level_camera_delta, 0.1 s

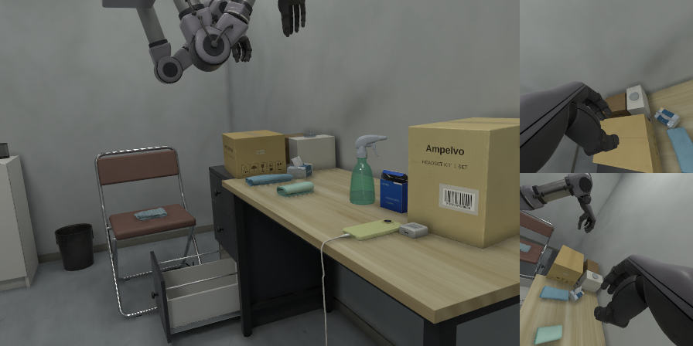R 96 -189 1270, 3 96 28, 10 -28 96, 32, tips 15 23 124, 23 70 125, 5 70 125, -13 71 122, -33 71 110. L -65 -153 1696, 5 100 5, -73 7 -68, 35, tips 15 -22 124, 23 -72 126, 5 -72 125, -13 -72 122, -33 -73 110. Base. Camera 1108, -1 19 98, 100 6 0

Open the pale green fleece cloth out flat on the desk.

R500500499500500500499t500500500i500500500m500500500r500500500l500500500 L500500499500500500501t500500500i500500500m500499500r500500500l500500500 B494487477
